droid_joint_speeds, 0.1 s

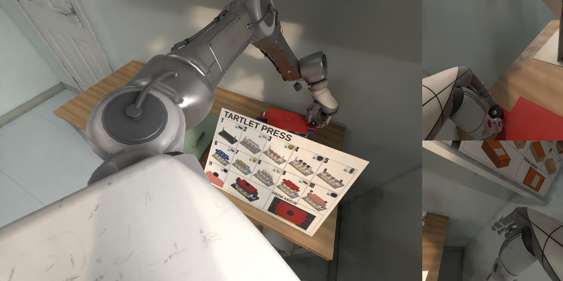R joints 107 49 -56 93 -100 101 -115, 573 -41 542, 0 0 -100, 100 0 0, 104, tips 9 -10 133, 25 112 135, 7 113 135, -11 113 131. L joints 88 50 -132 63 6 45 72, 722 255 117, 1 0 -100, -21 98 -1, 11, tips 15 -31 134, 17 -69 135, 7 -48 68, -11 -45 61. Torso joints 762. Base. Head 58 53. Camera 96 65 652, 32 51 -80, 84 -54 0

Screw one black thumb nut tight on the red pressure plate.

[0.02, 0.00, 0.01, -0.01, 0.01, 0.01, 0.00, 0.00, 0.000, 0.000, 0.000, 0.000, 0.000, 0.000, 0.000, 0.000, 0.000, 0.000, 0.000, 0.000, -0.21, -0.27, 0.31, -0.78, -0.47, 0.95, -0.48, 1.00, -0.010, 0.068, 0.020, -0.008, -0.048, 0.015, 0.000, 0.000, 0.000, 0.000, 0.000, 0.000, -0.008, 0.000, 0.000, 0.00, 0.00, 0.00]
